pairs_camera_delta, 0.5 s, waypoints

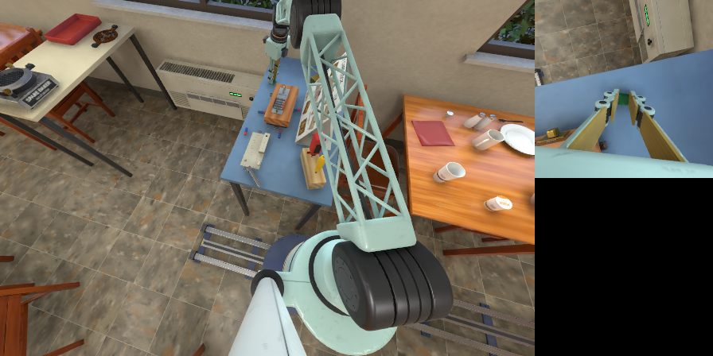R 33 -646 1150, -11 35 93, 58 -74 35, 25. Base. Camera 792, 0 -43 -90

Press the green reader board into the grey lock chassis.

position x=+4 y=-37 z=-112 rotation rx=+0.2 ry=+4.4 rz=+9.8 grip=-8 | base forward=+0 left=+0 turn_left=+0.0
